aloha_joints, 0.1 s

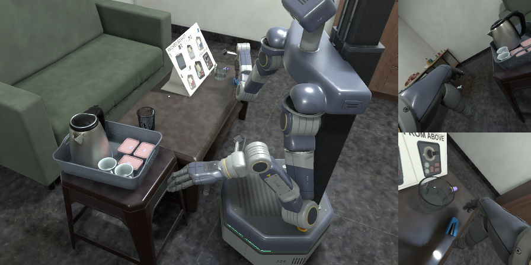R joints 69 34 22 71 -17 -66 8, 134 -752 472, 0 0 -100, -13 -99 0, 84, tips 15 -2 125, 24 96 126, 6 96 125, -10 40 66, -21 39 60. L joints 92 33 -53 130 50 -81 -4, 420 348 700, 40 0 -91, -91 0 -40, 96, tips 15 12 123, 21 -106 124, 4 -106 125, -13 -107 122, -28 -104 102. Torso joints 236. Base. Camera 425 1017 1477, -3 -77 -64, -100 2 3
[1.606, 0.571, -0.928, 2.270, 0.871, -1.420, -0.062, 1.00, 0.015, 0.012, 0.123, 0.021, -0.106, 0.124, 0.004, -0.106, 0.125, -0.013, -0.107, 0.122, -0.028, -0.104, 0.102, 1.208, 0.588, 0.387, 1.236, -0.294, -1.146, 0.132, 0.87, 0.015, -0.002, 0.125, 0.024, 0.096, 0.126, 0.006, 0.096, 0.125, -0.010, 0.040, 0.066, -0.021, 0.039, 0.060, 0.236, 0.000, 0.000, 0.000]

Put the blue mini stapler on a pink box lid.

[1.606, 0.571, -0.927, 2.271, 0.871, -1.420, -0.062, 1.00, 0.015, 0.012, 0.123, 0.021, -0.106, 0.124, 0.004, -0.106, 0.125, -0.013, -0.107, 0.122, -0.028, -0.104, 0.102, 1.208, 0.580, 0.388, 1.217, -0.295, -1.119, 0.138, 0.79, 0.015, 0.002, 0.125, 0.024, 0.093, 0.126, 0.006, 0.091, 0.125, -0.010, 0.040, 0.066, -0.021, 0.039, 0.060, 0.236, 0.000, 0.000, 0.000]
